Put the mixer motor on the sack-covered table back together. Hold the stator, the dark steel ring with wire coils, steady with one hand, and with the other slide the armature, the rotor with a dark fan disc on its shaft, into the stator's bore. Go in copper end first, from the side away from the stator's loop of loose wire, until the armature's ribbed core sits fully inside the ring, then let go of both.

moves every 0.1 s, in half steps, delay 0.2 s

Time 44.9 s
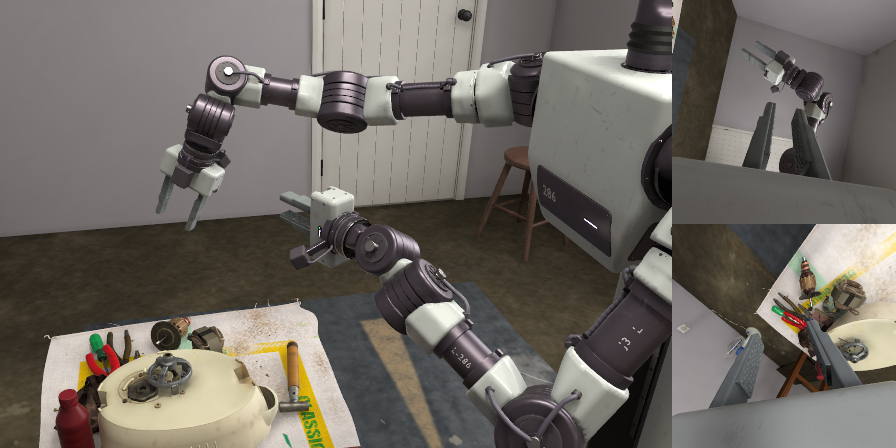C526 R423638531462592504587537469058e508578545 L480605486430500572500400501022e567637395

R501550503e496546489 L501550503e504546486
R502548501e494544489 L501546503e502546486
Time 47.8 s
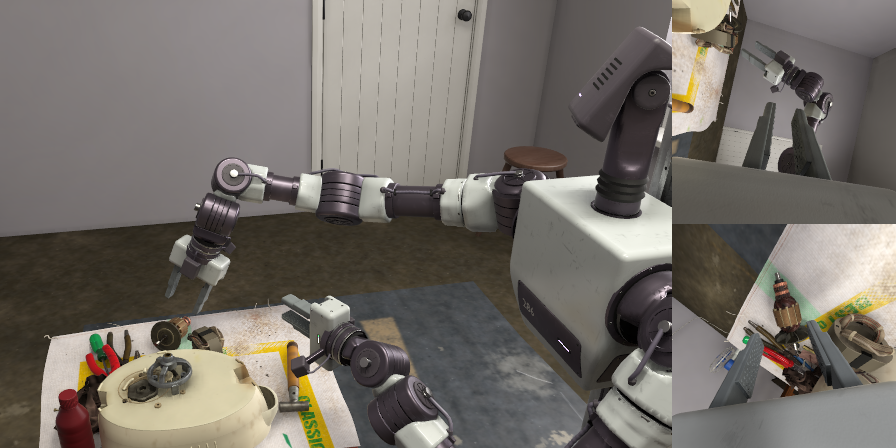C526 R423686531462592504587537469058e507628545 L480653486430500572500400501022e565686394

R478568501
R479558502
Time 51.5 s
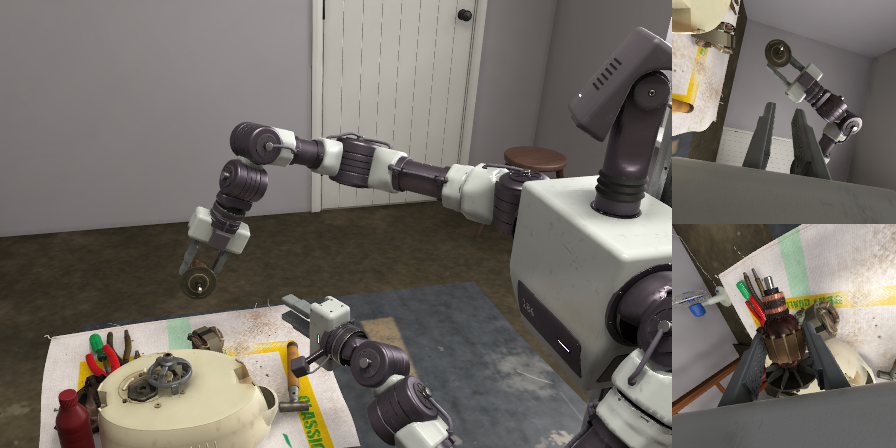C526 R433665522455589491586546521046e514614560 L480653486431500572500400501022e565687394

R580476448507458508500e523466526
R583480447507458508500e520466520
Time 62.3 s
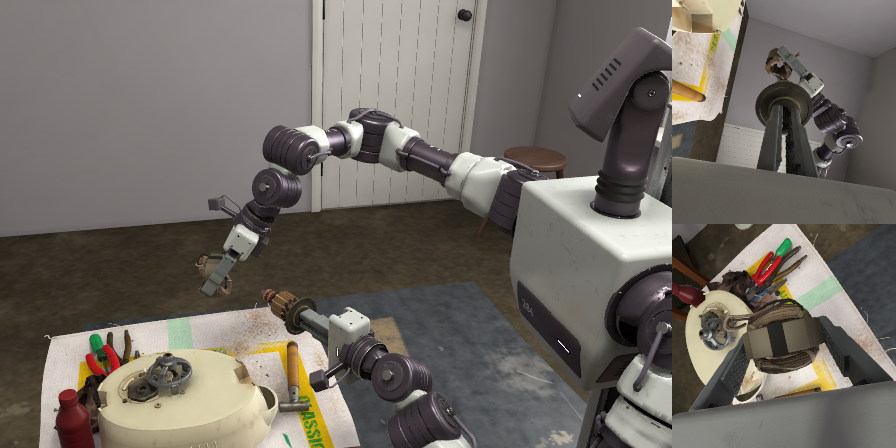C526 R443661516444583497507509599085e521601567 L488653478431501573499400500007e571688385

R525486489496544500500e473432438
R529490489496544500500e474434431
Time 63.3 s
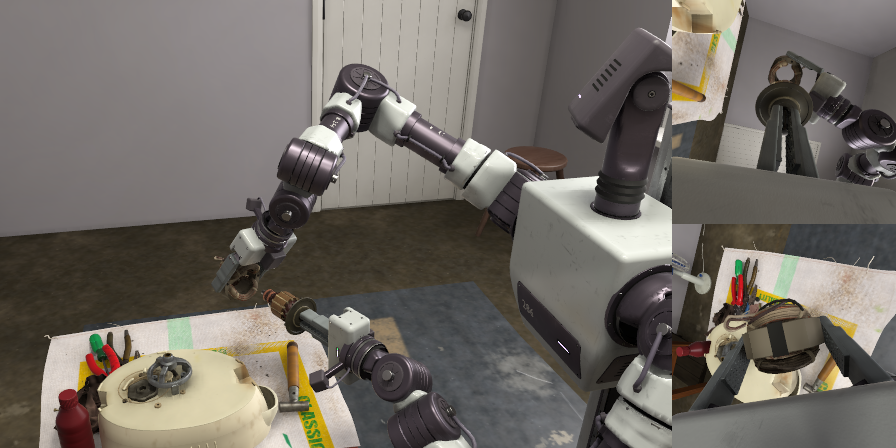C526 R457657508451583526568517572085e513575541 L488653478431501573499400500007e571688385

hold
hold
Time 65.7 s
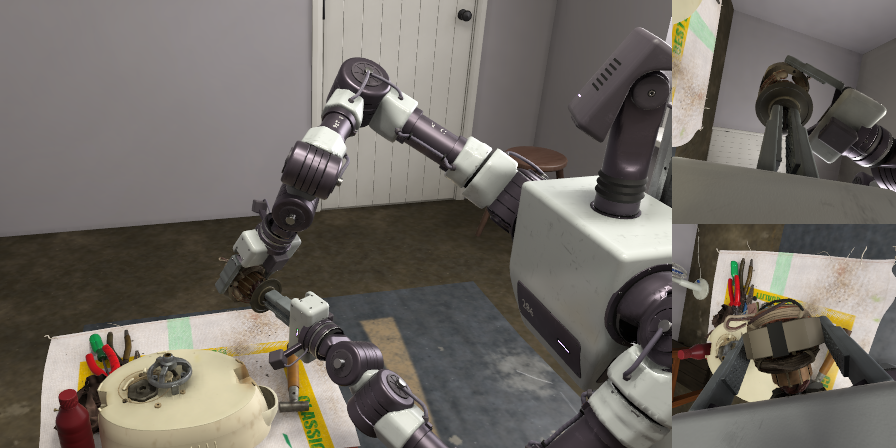C526 R459657506453584528571517568085e513571536 L472653494432492573505400494007e562685403

hold
L501504503
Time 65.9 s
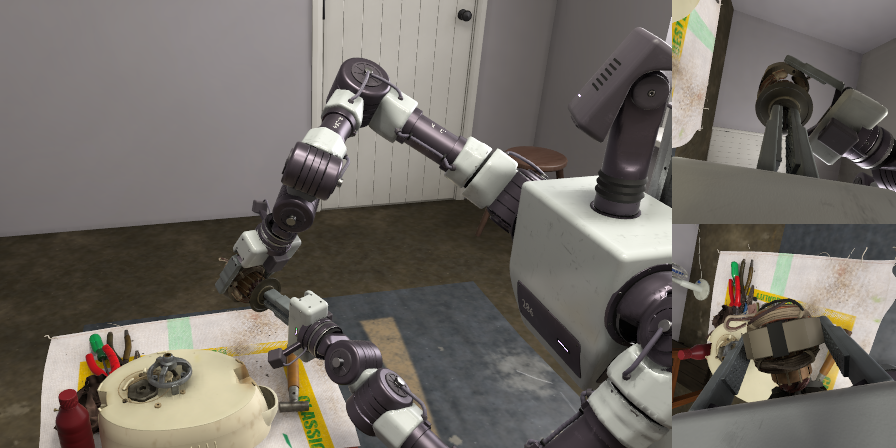C526 R459657506452583528571517568085e513571536 L471653495432492573505400494007e561685404

hold
hold
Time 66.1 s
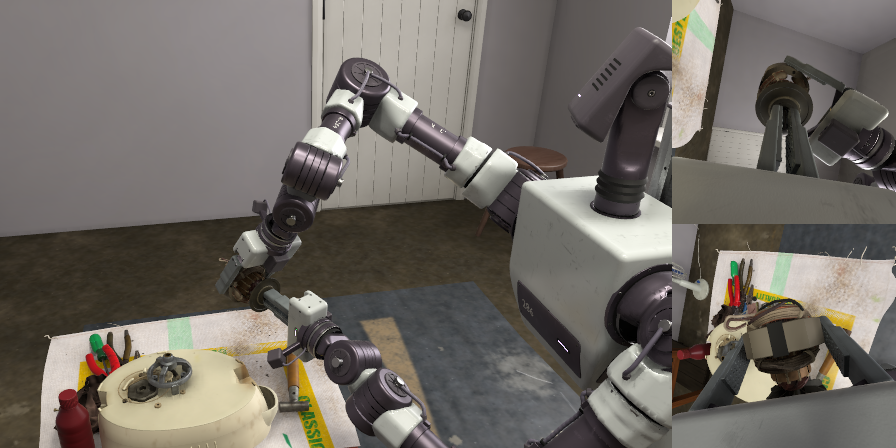C526 R459657506453584528571517568085e513571536 L471653495432492573505400494007e561685404

L500500504
L500498504498498499500
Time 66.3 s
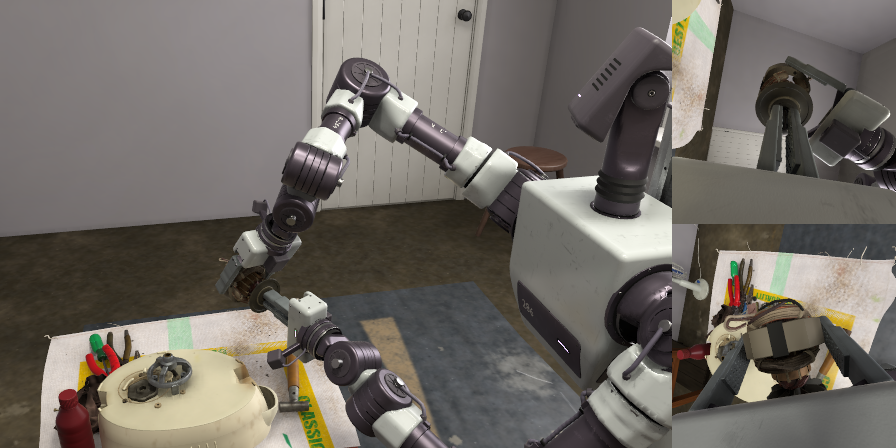C526 R459657506453584528571517568085e513571536 L471654495432492573505400494007e561685404

L498496505496498498500
L497494507494498495500
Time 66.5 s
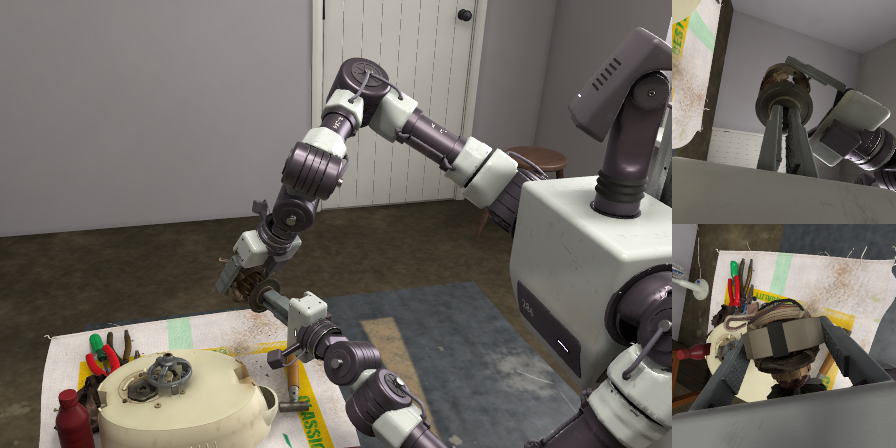C526 R459657506453584528571517568085e513571536 L471654495432492573505400494007e561685404

L496494509494498495500
L496494509494498495500
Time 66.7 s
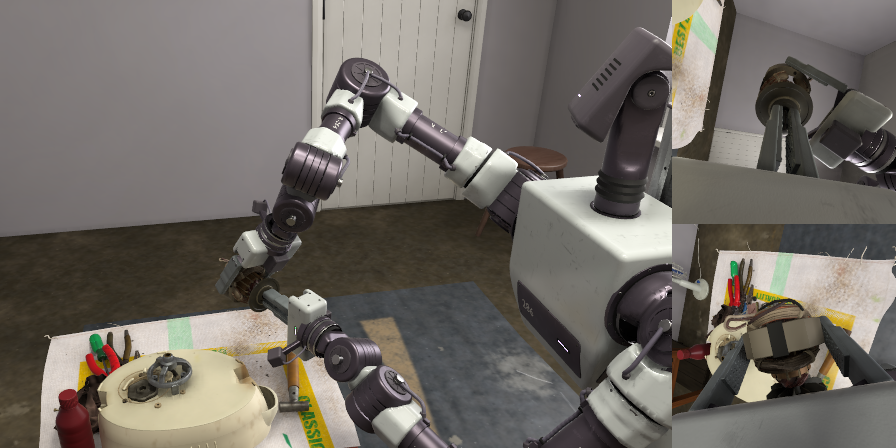C526 R459657506453584528571517568085e513571536 L470654496431494572504400496007e561685404

L495494511497500497500
L494496513499500497500
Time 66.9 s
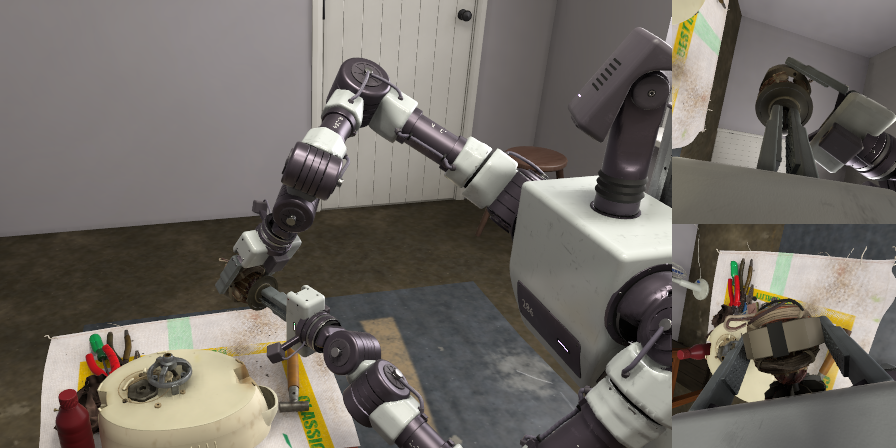C526 R459657506453584528571517568085e513571536 L470653496430498572501400498007e559683405

L492498512
L494498513
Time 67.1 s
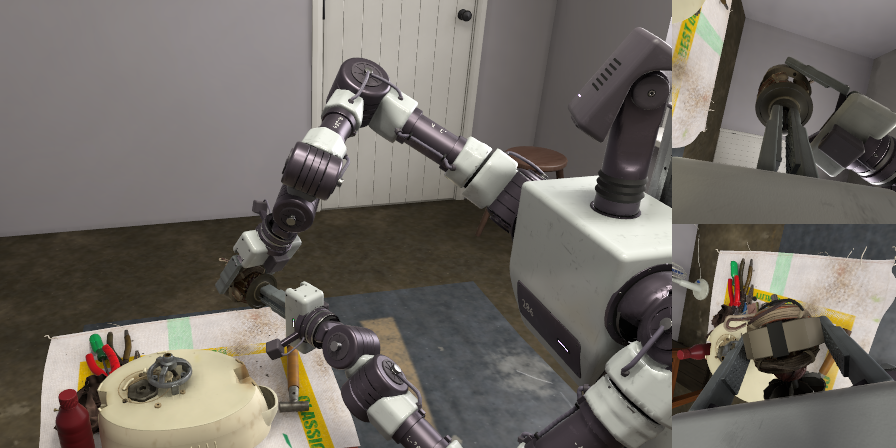C526 R459657506453584528571517568085e513571536 L469653497431500572500400500007e558682405

L493498510
L493498510
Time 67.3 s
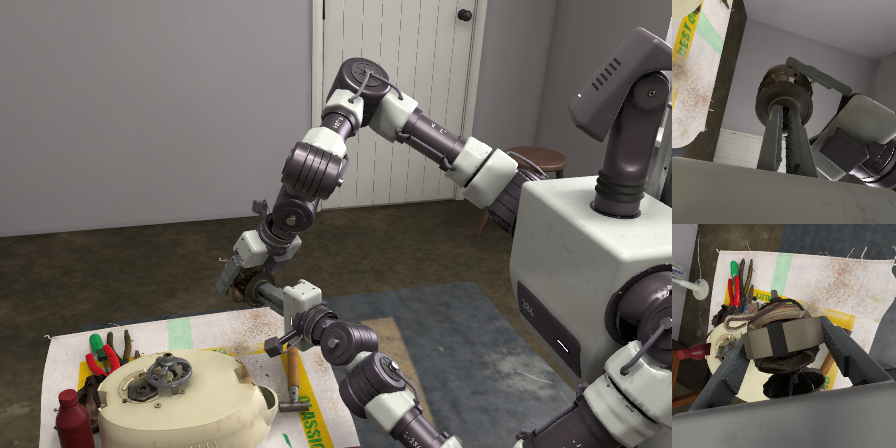C526 R459657506453584528571517568085e513571536 L468653498430501572499400500007e557682406

L492498512501500503500
hold
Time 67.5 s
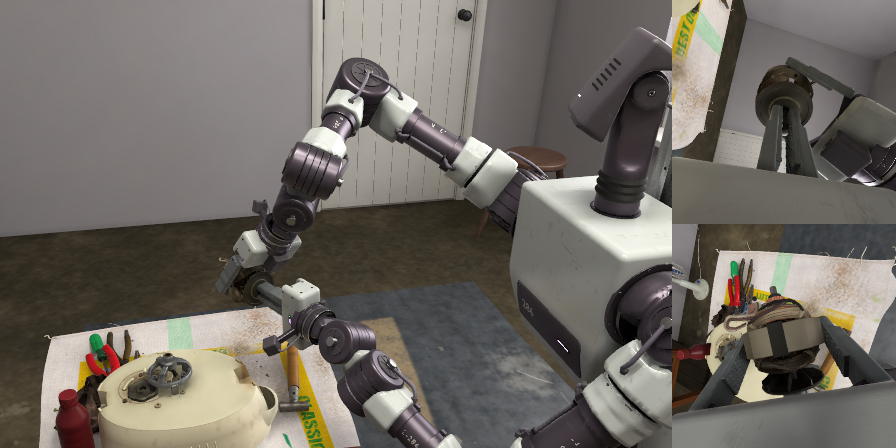C526 R459657506453584528571517568085e513571536 L468653499430501572499400500007e556681407

hold
hold
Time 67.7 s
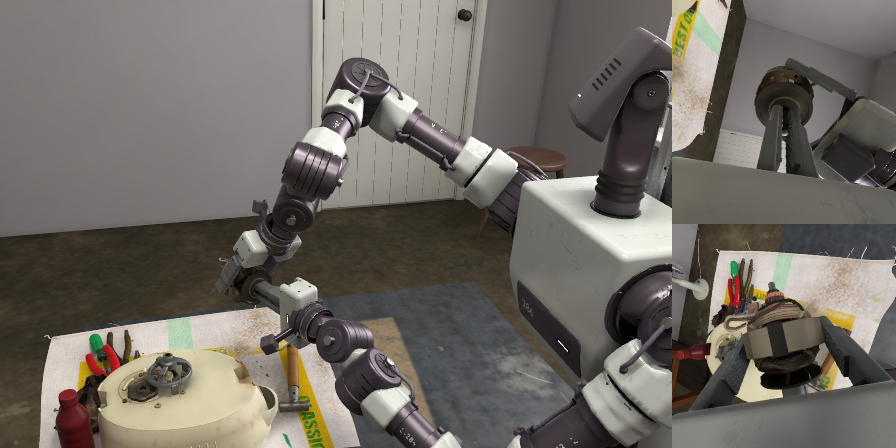C526 R459657506453584528571517568085e513571536 L467653500430500572499400500007e556681408

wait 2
L501500503501500503517
hold
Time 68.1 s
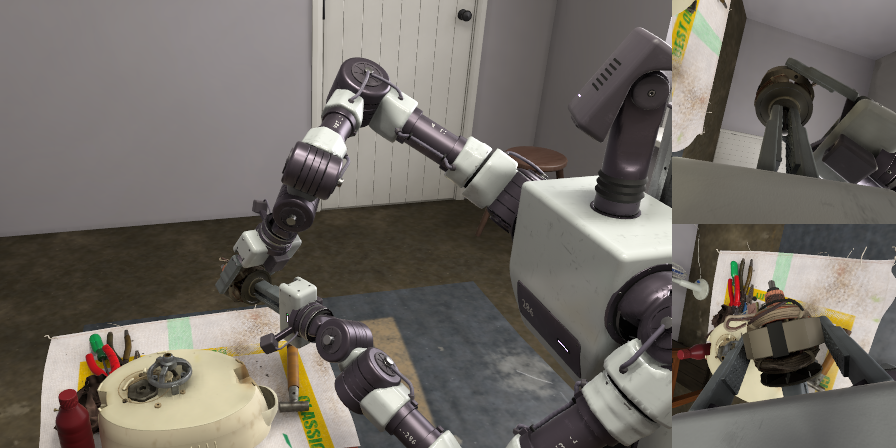C526 R459657506453584528571517568085e513571536 L467653500430500572499400500007e556681408

hold
L501502503500500500500
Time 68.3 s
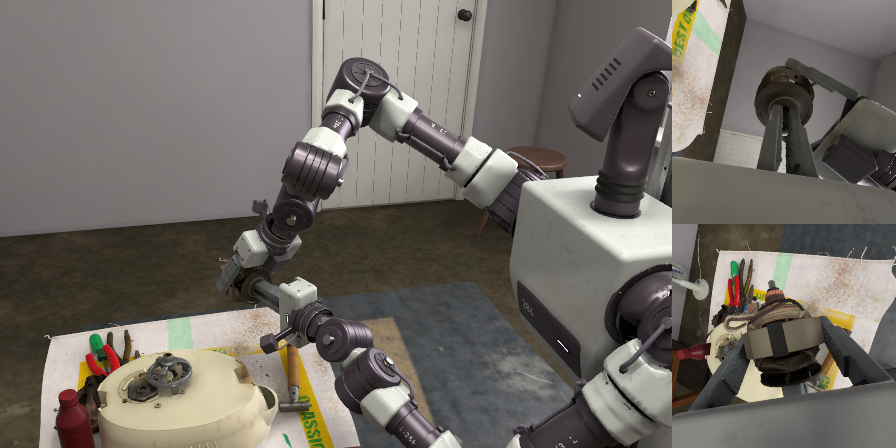C526 R459657506453584528571517568085e513571536 L467652500430500572500400500009e556681408

L502502501
hold
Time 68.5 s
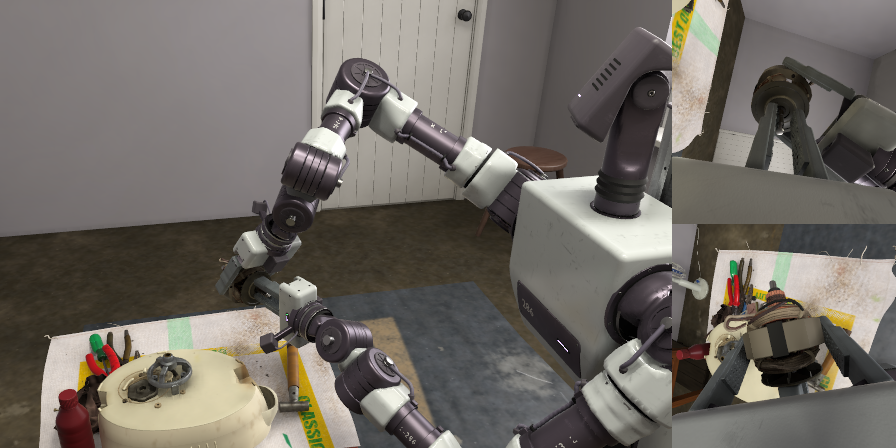C526 R459657506453584528571517568085e513571536 L466652500430499572500400500023e556681408

R498494504502498501500 L508502497
R491496511502490501500 L521502483
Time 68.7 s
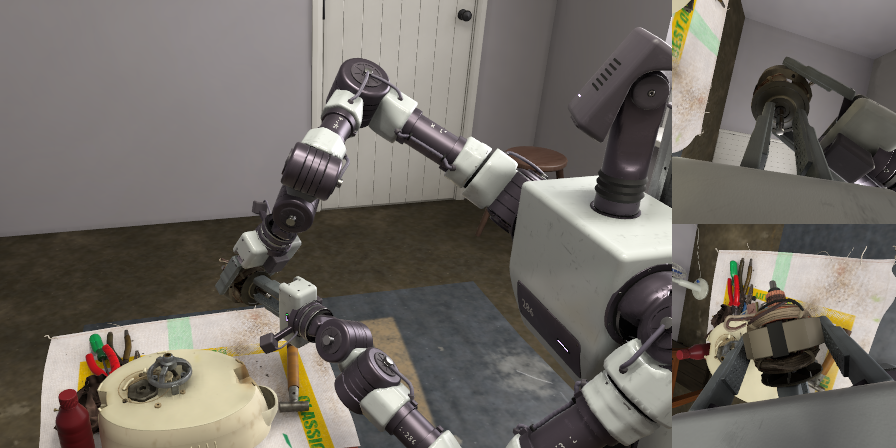C526 R459657506453584528571517568085e513571536 L466652500430500572500400499024e556681409

R483500519502482501500 L537502466
R475508526504472502500 L552502449
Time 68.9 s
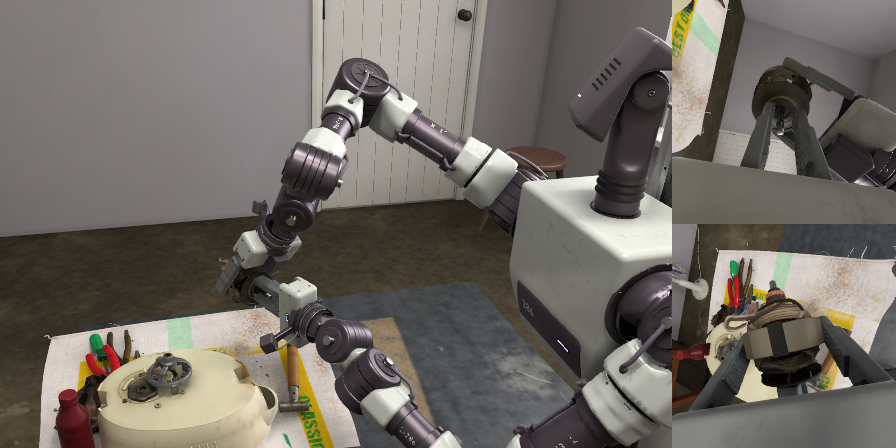C526 R459657506453584528571517569085e513571536 L467652500430500572500400499024e556681408

R470516528506464501500 L561502442
R471524526506458501500 L564502437
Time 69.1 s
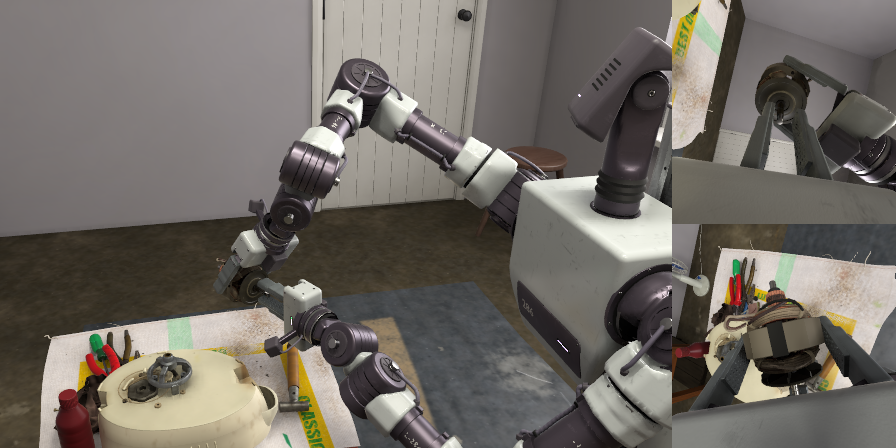C526 R457657508452584526567516572085e514572539 L470652497430500572500400500024e558682405

R471528524506458501500 L562502440
R475530522506456501500e507548552 L551500451
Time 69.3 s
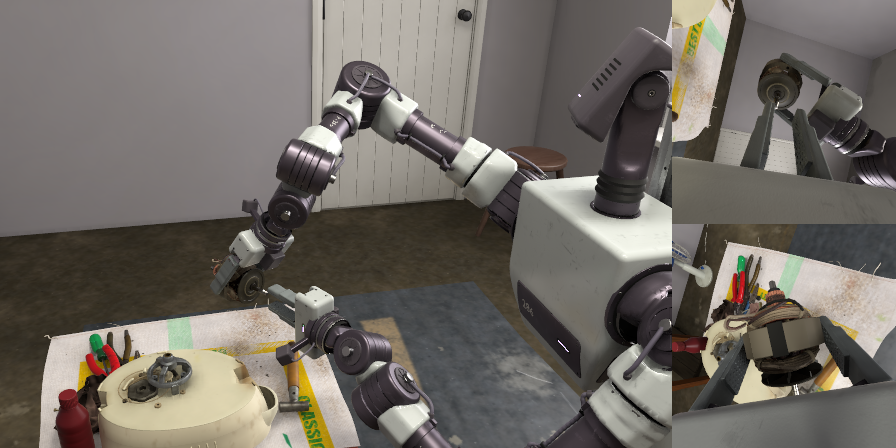C526 R454659510449583522558515580085e515574544 L475652491430500572500400500024e562685400

R475532522506456501500e506562551 L539500467
R476534520506456501500e508562550 L520502485
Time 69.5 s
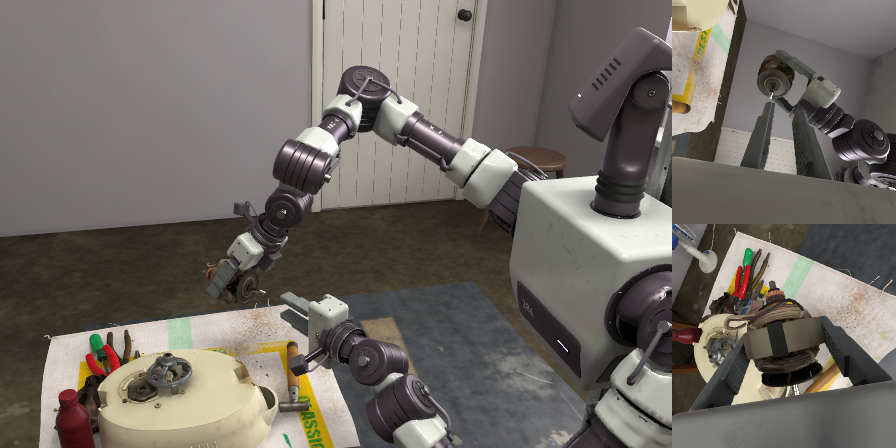C526 R451662512447583516547513587085e516578550 L481653485430500571500400500024e566687394

R476538520506456501500e511548540
R480538515506456501500e509536528
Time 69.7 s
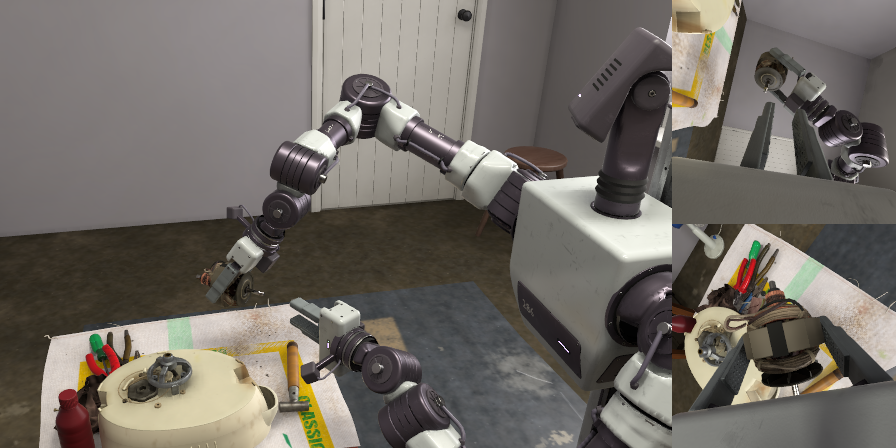C526 R449665514445583511534510594085e517584556 L485652481430500572500400500024e569688390

R483540512506456501500e509532524
R487544509504456500500e509538524
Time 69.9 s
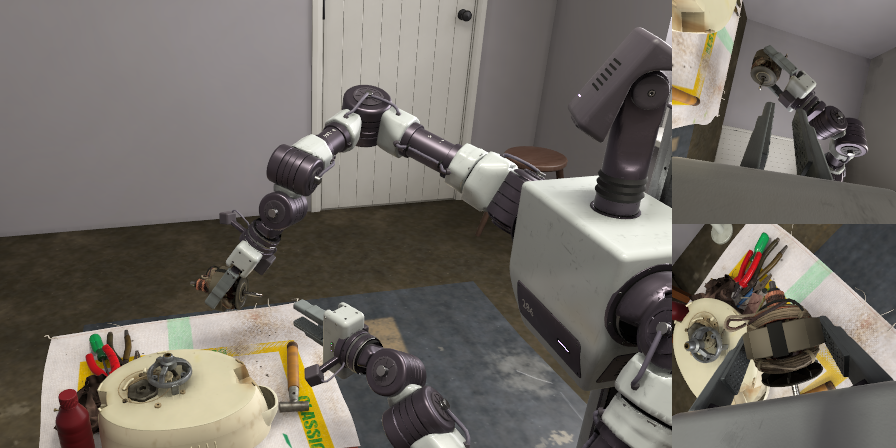C526 R446669516444583505520508598085e519590561 L486652480430500572500400500024e570688389

R490548507504456500500e506544520
R494554504504458500500e504542515
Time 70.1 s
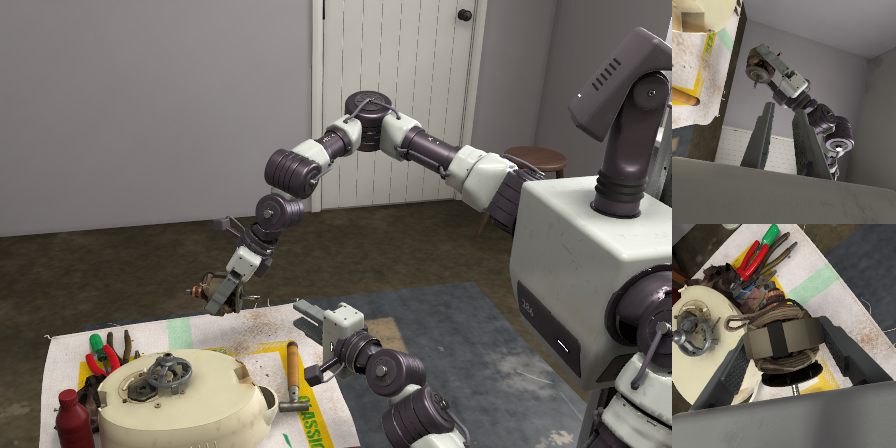C526 R444674517445583499506506600085e520593564 L486653480430500572500400499024e570688389

R499558497506458501500e497532503
R502566495506456501500e491530496
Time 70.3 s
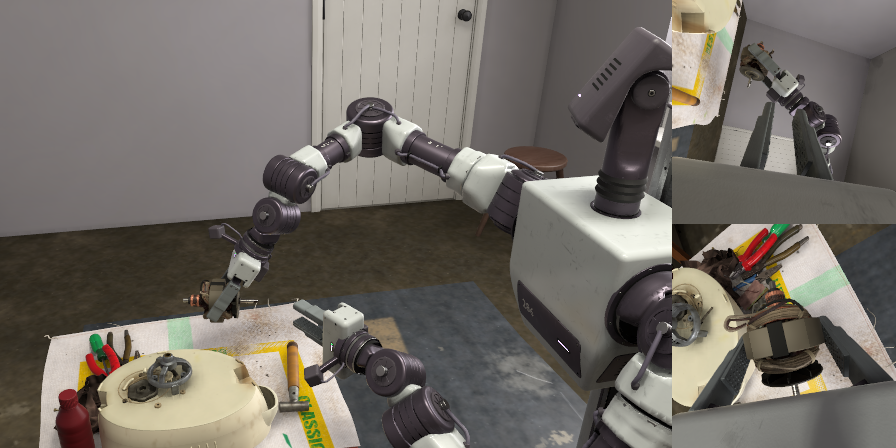C526 R443679518446584492492504600085e522598567 L486652480430500572500400500024e570688389

R504570495504460502500
R505570498502470501500e493540497
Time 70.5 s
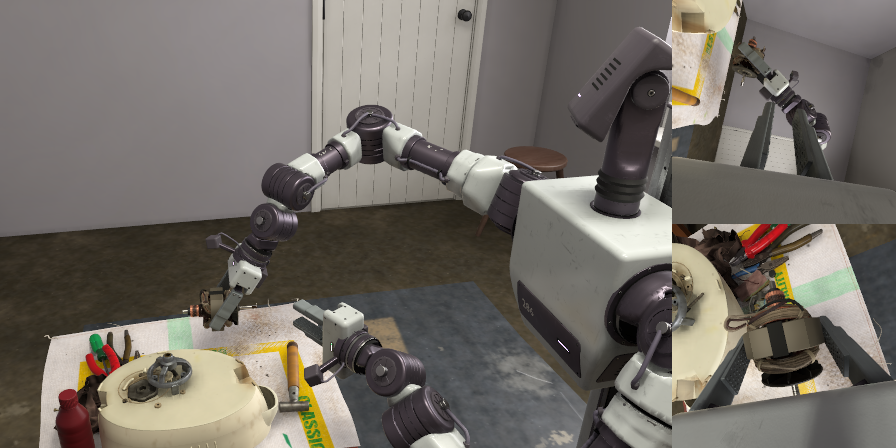C526 R442685518448584487478502598085e522602568 L486653480430500572500400500024e570688389

R505562498500482500500e492538494
R504542495
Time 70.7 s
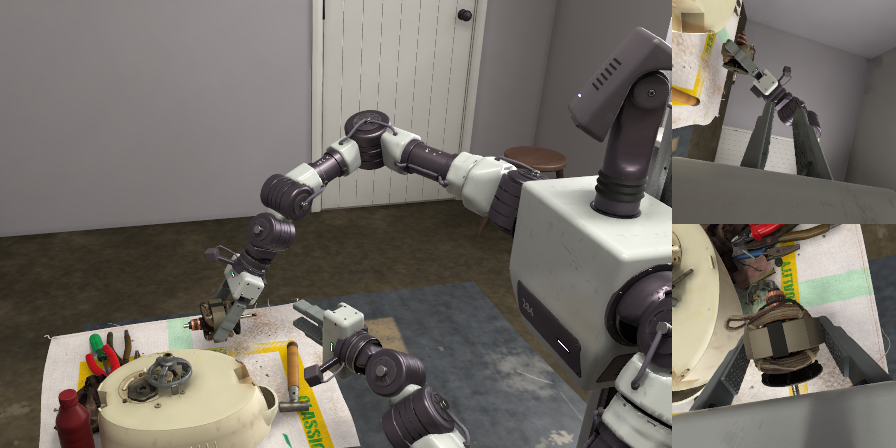C526 R442690518449585483468500595085e522605569 L486652480430500572500400499024e570688389

R502522496499496502500
hold
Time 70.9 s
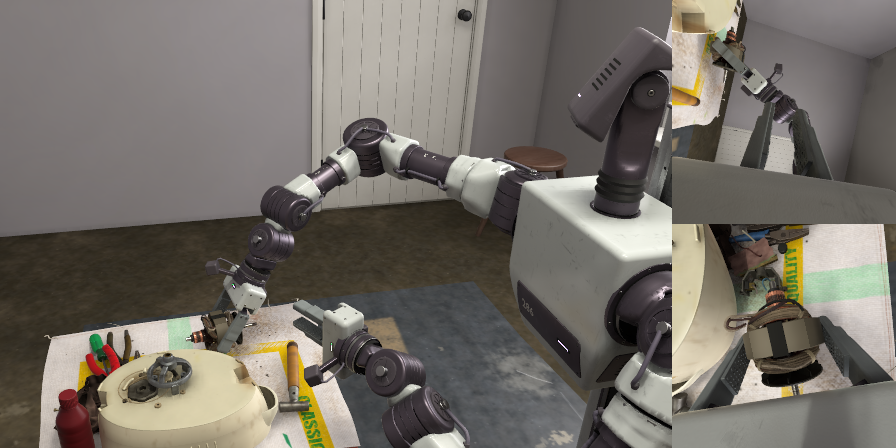C526 R443698518452585479458499591085e521609569 L486653480430500572500400500024e570688389

R502500501
hold
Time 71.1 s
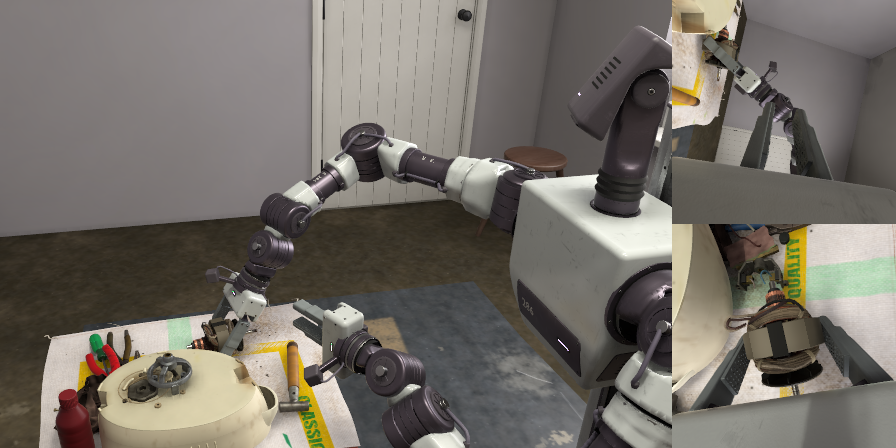C526 R443701518452585478457499590085e521611568 L485652480430500572500400500024e570688389

hold
hold
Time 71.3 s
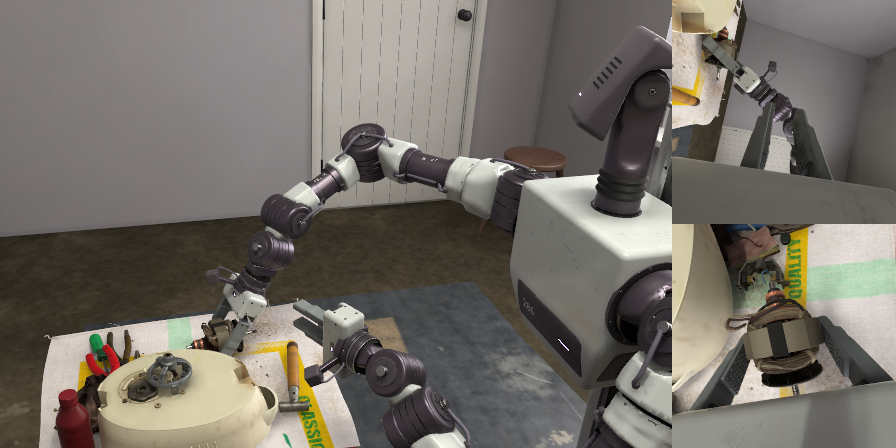C526 R443701517452585478457499590085e521611568 L486652480430500572500400500024e570688389

R501496503
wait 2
R502496501
hold
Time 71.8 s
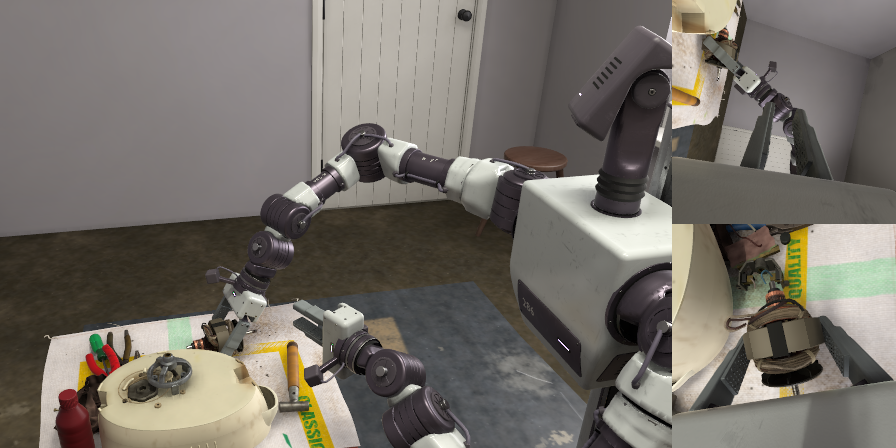C526 R443701517452585478457499590085e521611568 L486653480430500572500400499024e570688389

hold
R501496503
hold
R501500503500500500515
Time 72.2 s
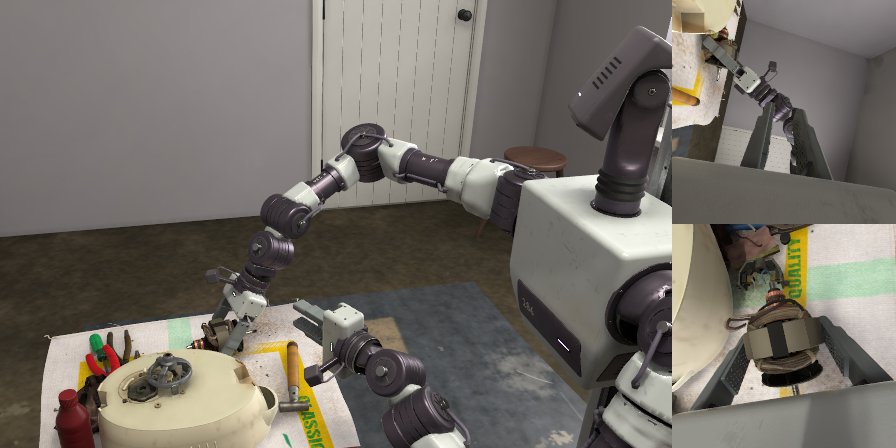C526 R443701517452585478457499590085e521611568 L486653480430500572500400499024e570688389

hold
hold
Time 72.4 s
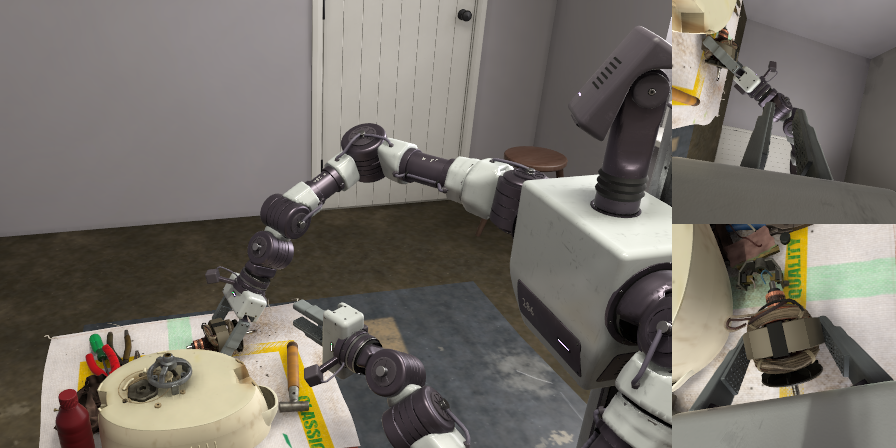C526 R443701517452585478457499590085e521611568 L486652480430500572500400499024e570688389

hold
R503504503
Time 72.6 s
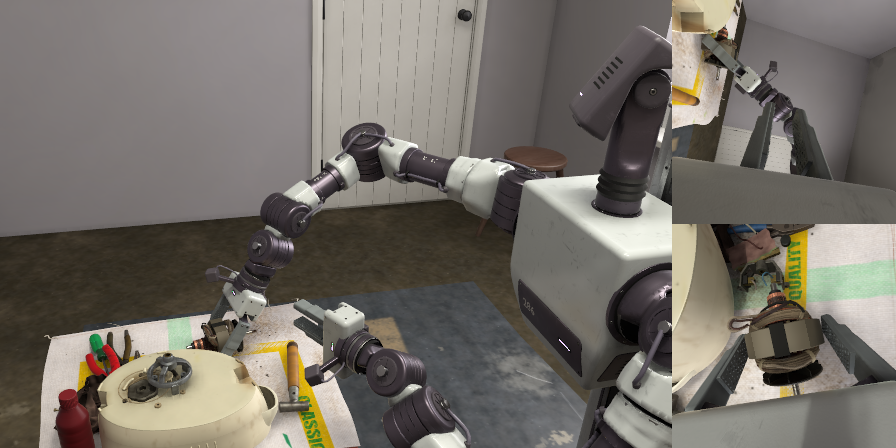C526 R443701517452585478457499590098e521611568 L486652480430499572500400499024e570688389

R513486506
R526464512
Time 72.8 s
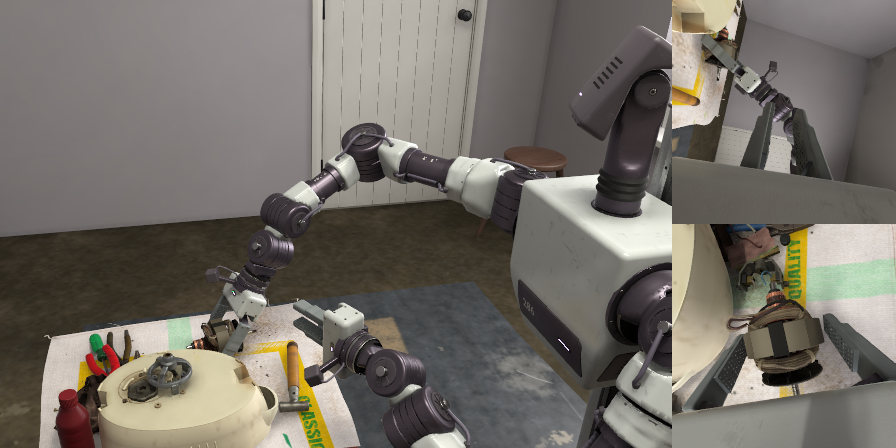C526 R443701518452585478457499590100e521611568 L486653480430500572500400499024e570688389

R541434521
R554412526
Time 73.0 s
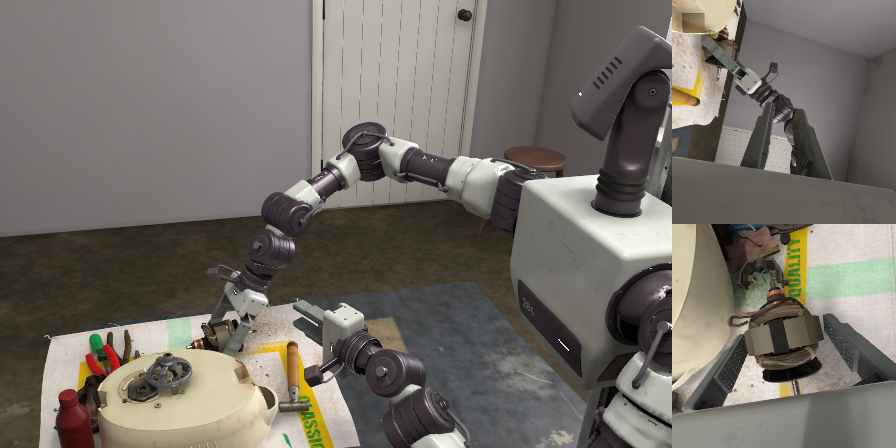C526 R444699518452585478457499590100e521611569 L486653480430500572500400499024e570688389

R561398530
R561396530
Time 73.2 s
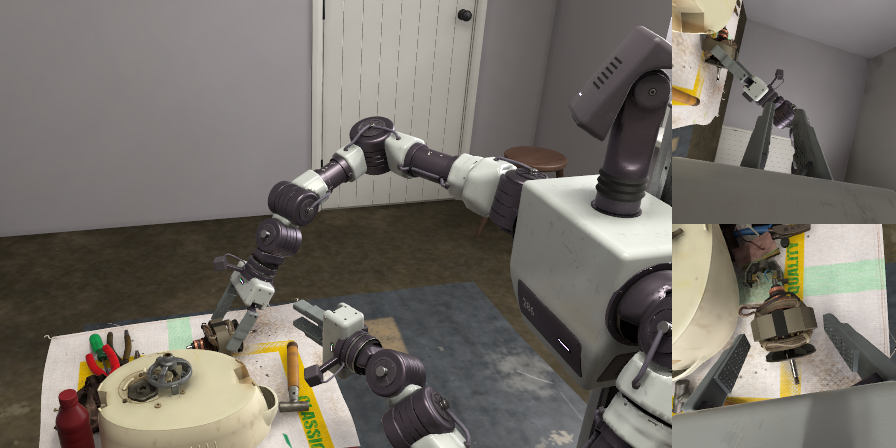C526 R448693520452585478457499590100e525608572 L486652480430500572500400499024e570688389

R552414526
R539436520
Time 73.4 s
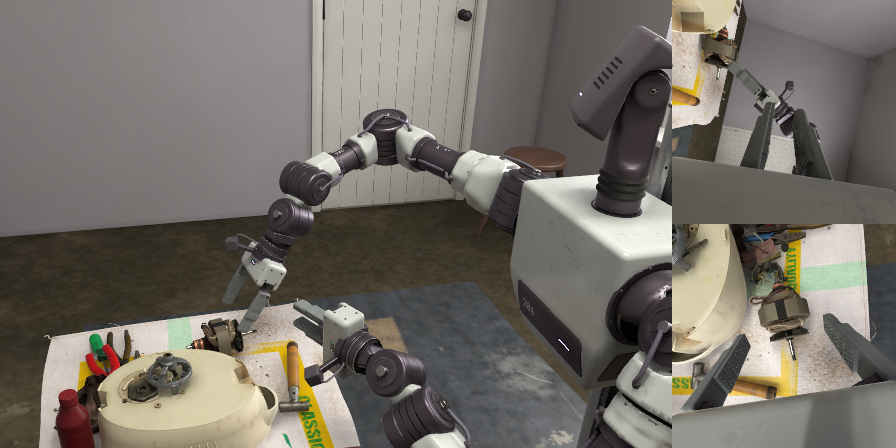C526 R454682522451584478457499590100e531605578 L486652480430499572500400499024e570688389

R523466513
hold
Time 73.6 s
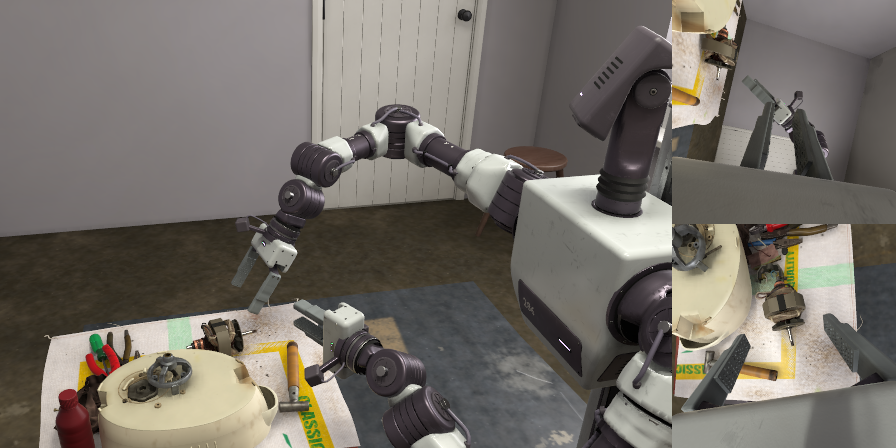C526 R459674524451584478457499590100e537603582 L486652480430499572500400499024e570688389

hold
hold
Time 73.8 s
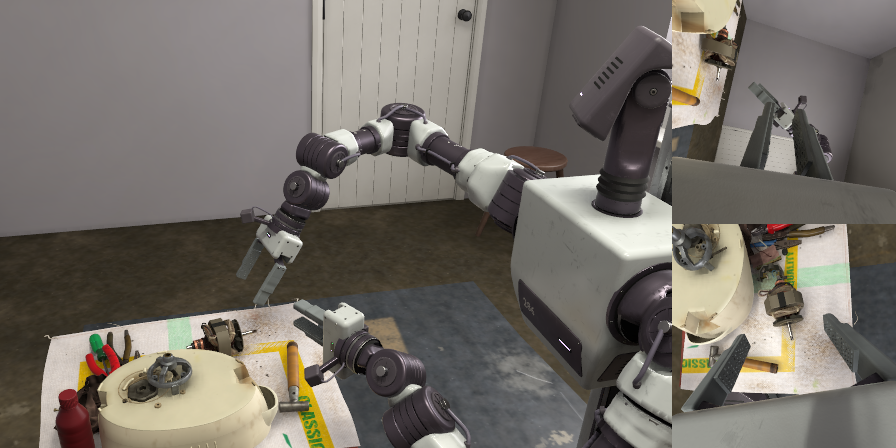C526 R460671525451585478457499590100e539603583 L486652480430500572500400499024e570688389

hold
hold
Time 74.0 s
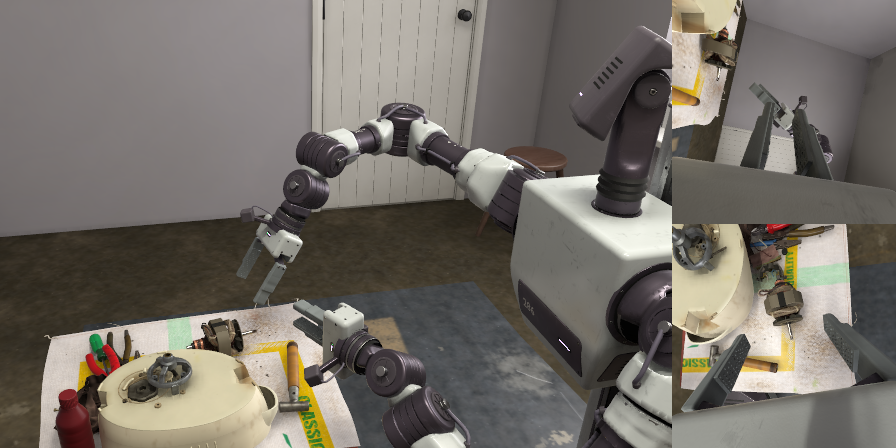C526 R460671525452585478457499590100e539603583 L486652480430500572500400499024e570688389

hold
hold
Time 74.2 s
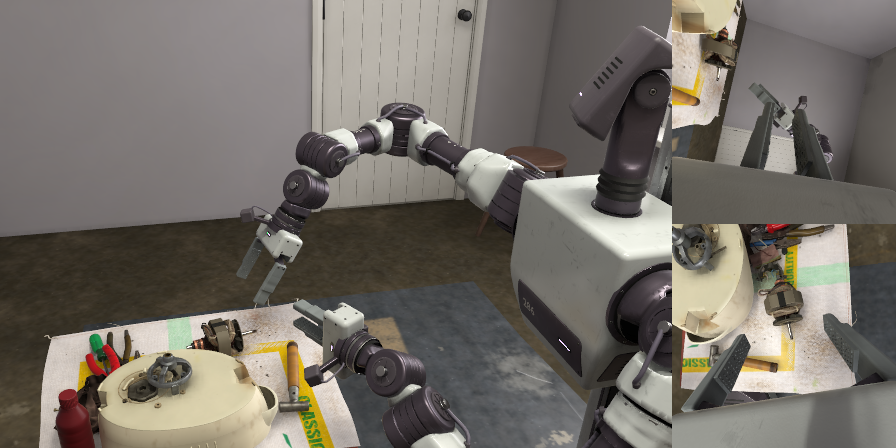C526 R460671525452585478457499590100e539603583 L486652480430500572500400499024e570688389

hold
hold
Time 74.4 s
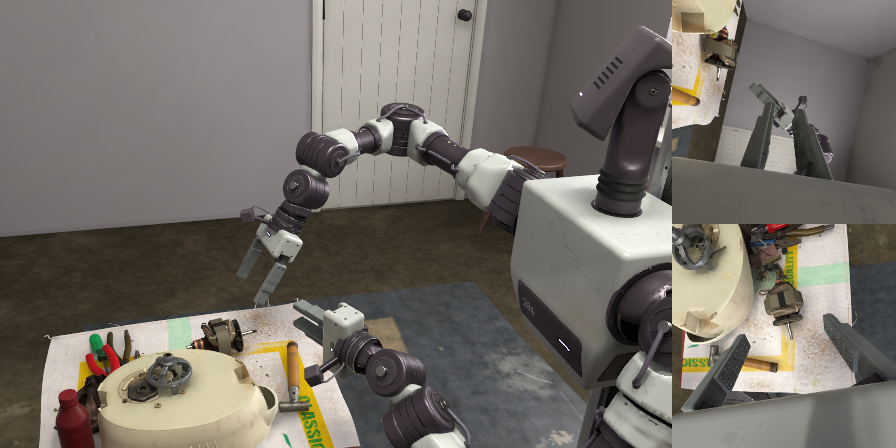C526 R460671525452585478457499590100e539603583 L486652480430500572500400499024e570688389

hold
hold
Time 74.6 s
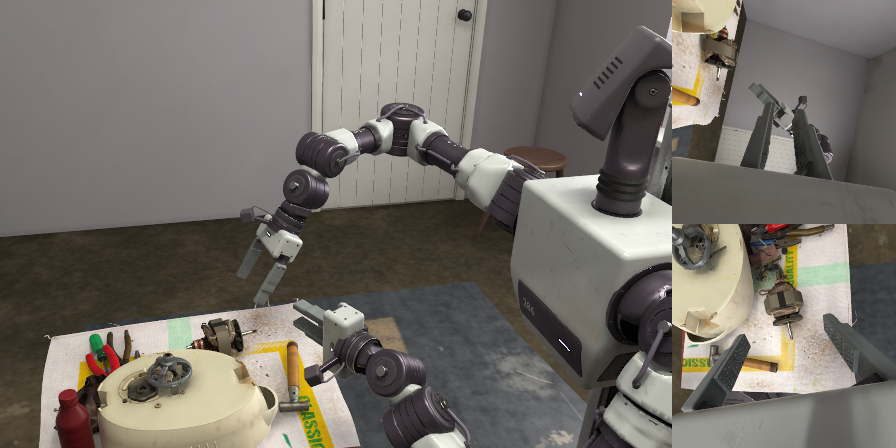C526 R460671525452585478457499590100e539603583 L486652480430500572500400499024e570688389

done
